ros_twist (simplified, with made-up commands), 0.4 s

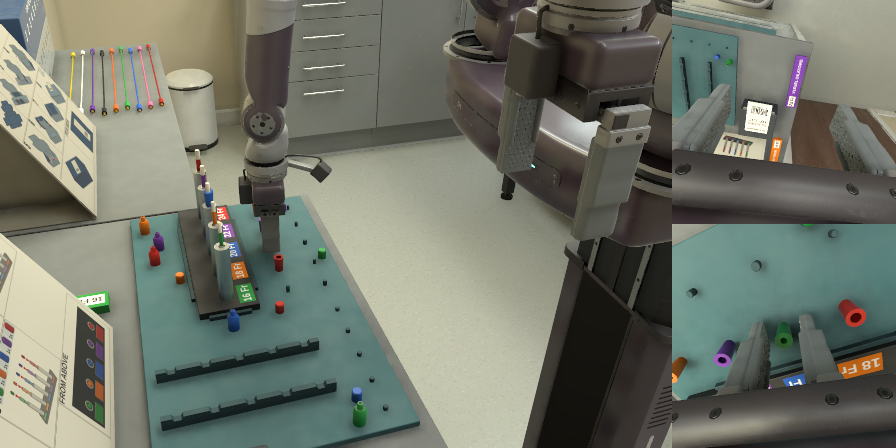R 380 -267 32, -1 0 -100, 17 98 0, 30. L 269 275 406, 0 1 -100, 0 100 1, 94. Base. Camera 556 636 644, -26 -80 -54, -95 30 1

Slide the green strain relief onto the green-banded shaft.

right_twist: {linear: {x: 0.002, y: 0.000, z: 0.005}, angular: {x: 0.00, y: 0.00, z: 0.00}}
right_gripper: {position: 0.000}
left_twist: {linear: {x: 0.000, y: 0.000, z: 0.000}, angular: {x: 0.00, y: 0.00, z: 0.00}}
left_gripper: {position: 0.094}
cmd_vel: {linear: {x: 0.000, y: 0.000}, angular: {z: 0.000}}
